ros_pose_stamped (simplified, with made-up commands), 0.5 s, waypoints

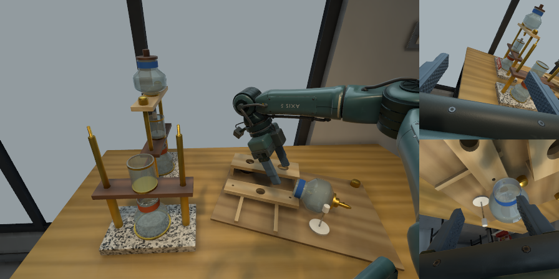R 415 -423 123, -42 -29 -86, 49 -87 5, 76. L 399 275 269, 84 -54 -7, -52 -84 16, 110. Base. Head -28 29. Camera 110 -43 463, 78 -41 -48, -47 -88 0
right_pose: {position: {x: 0.4147, y: -0.4228, z: 0.1230}, orientation: {x: 0.933, y: 0.239, z: -0.251, w: 0.093}}
right_gripper: {position: 0.0756}
left_pose: {position: {x: 0.3991, y: 0.2751, z: 0.2688}, orientation: {x: 0.717, y: -0.146, z: 0.637, w: 0.244}}
left_gripper: {position: 0.1100}
base: {forward: 0.0000, left: 0.0000, turn_left: 0.000}
head: {pan: -0.489, tilt: 0.498}

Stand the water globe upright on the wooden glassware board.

right_pose: {position: {x: 0.4068, y: -0.4686, z: 0.0890}, orientation: {x: 0.914, y: 0.257, z: -0.301, w: 0.085}}
left_pose: {position: {x: 0.3991, y: 0.2751, z: 0.2689}, orientation: {x: 0.716, y: -0.146, z: 0.637, w: 0.244}}
head: {pan: -0.486, tilt: 0.498}
